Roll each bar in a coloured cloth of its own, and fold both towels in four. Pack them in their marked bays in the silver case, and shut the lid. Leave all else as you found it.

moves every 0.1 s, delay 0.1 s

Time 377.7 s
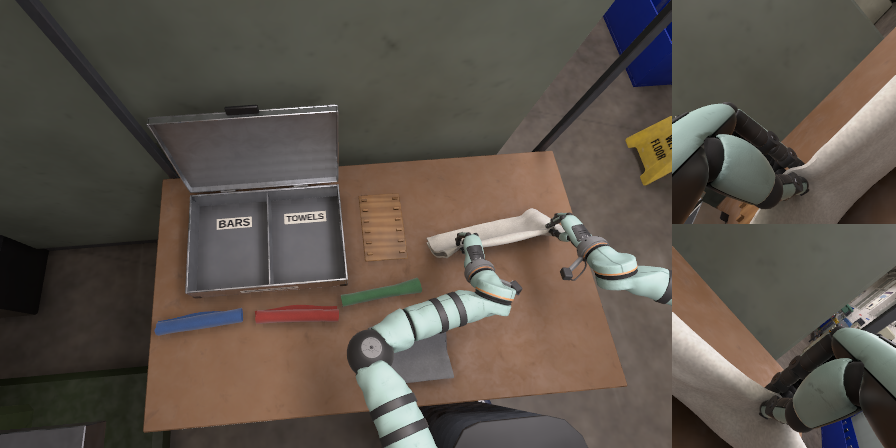C570 R642735333493593536482464592000t512529605i518542605m504543606e711681259 L583735321496593538512538408000t512471605i518458606m502459606e519698253

R503512481506500501500 L503512481506500501500
R503512481506500501500i497477487e508513493 L503512481506500501500
R504511481506500501500 L503512481505500501500
R503511481505500501500 L503512481505500501500
R503512481505500501500 L503512482506500501500e502515495
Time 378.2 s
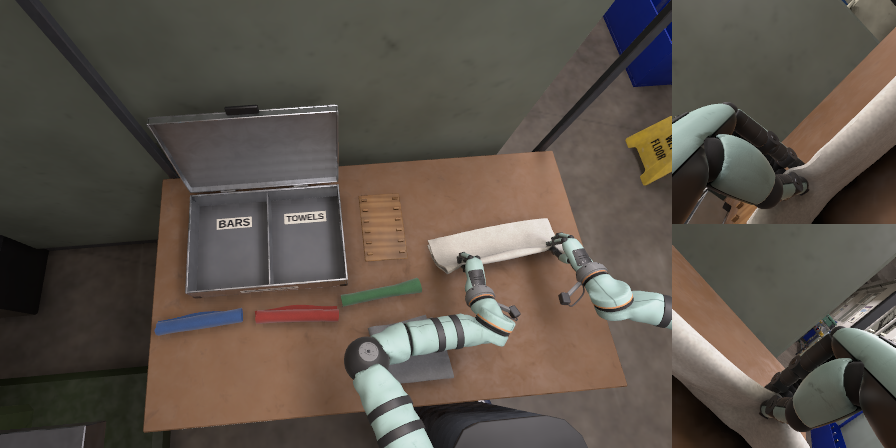C570 R644742323491588546483453587000t512530605i518542605m504543606e717688254 L585742311494588548511548413000t512471605i518457606m502459606e518706251

R503513482505500501500 L503513482506500500500e503514495
R503513482506500501500 L503513481505500500500
R503512481506500501500 L503513482505500501500
R503511482505500501500 L503512482505500501500
R502510483505500501500 L502510483505500501500
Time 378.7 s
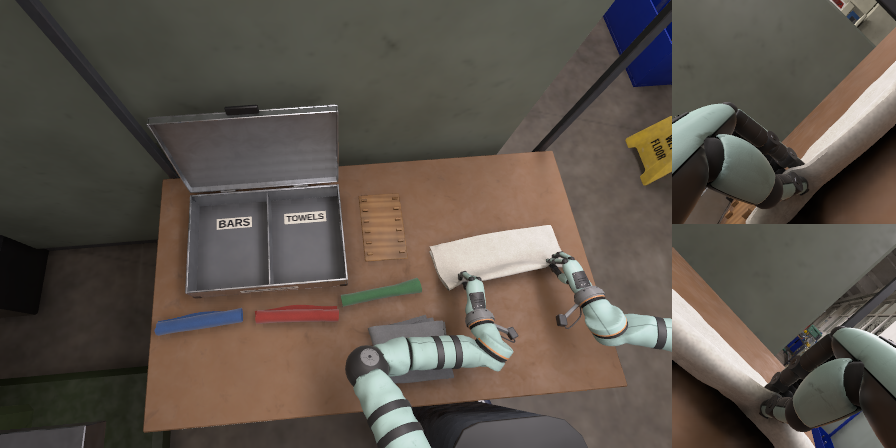C570 R646749314489583555484444581000t512530605i518542605m504543606e721697249 L587749302493582557510557418000t512471605i518457606m502459606e519715247

R502508485504500501500m500487492e502510494 L502508485504500501500
R501505489503500500500e501505497 L501505490503500500500
R500502493502500500500 L500503494502500500500
L500501496
R500499499 L500499498
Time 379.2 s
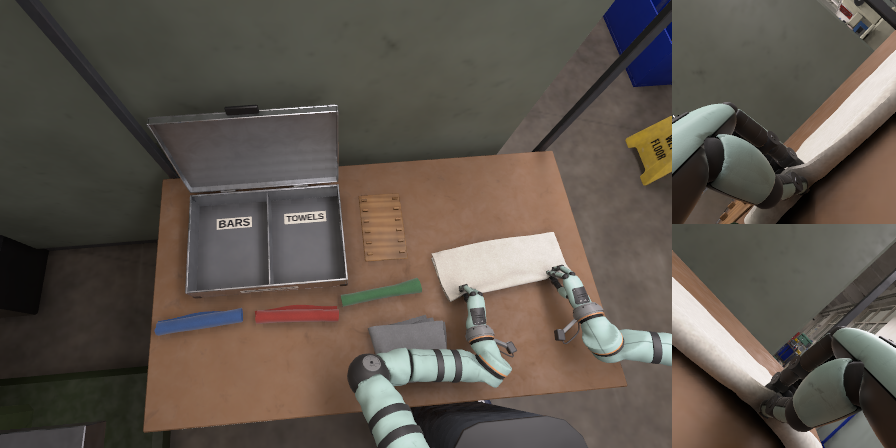C570 R647753307488579560484439578000t512530605i518542605m505543606e722702246 L588753296493578562510562422000t512471605i518457606m502459606e520722243

hold
hold
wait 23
Rt503525489i498486493m499494495 Lt503475489i498515493m502505496
Rt501505497i499503499m499507499 Lt501494497i499497499m501492499
Rt500491500i500515501m499514500 Lt500508500i500485500m500480501
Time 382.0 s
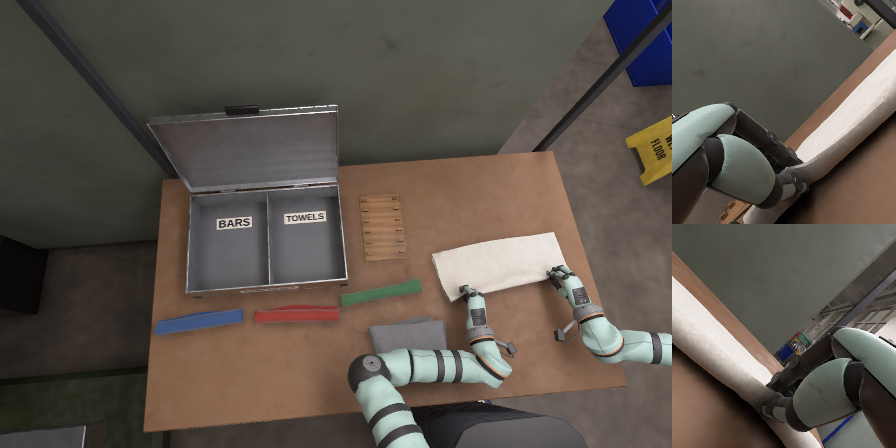C570 R648753307488579560485439577000t512530605i518542606m504544606e722702245 L589754295492578562509562422000t512471605i518457606m503459606e520722243

Rt501488500i500517499m500513499 Lt500511500i500483499m500483500
Rt501486501i500516499m500512500 Lt500514500i500484498m500487499
Rt500493500i500507499m500506500 Lt500507500i500493499m500496499
Rt500498500 Lt500502500i500499500
Ri500499500 Lm500501500
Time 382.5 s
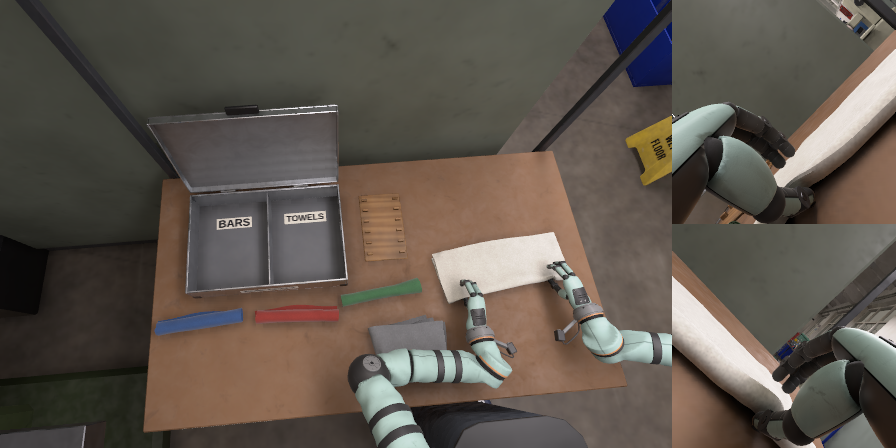C570 R648753307488579560485439577030t513518604i518561605m503560605e722702245 L589754295492578562509562423030t512482604i518439605m503439605e520722243

Lm500501500
Rm500499500
hold
hold
hold
hold
L499498499
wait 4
R500497497 L500498497
R500497495 L500498495
R501497492 L501498491e501502500
R502497489 L502497488e501503499
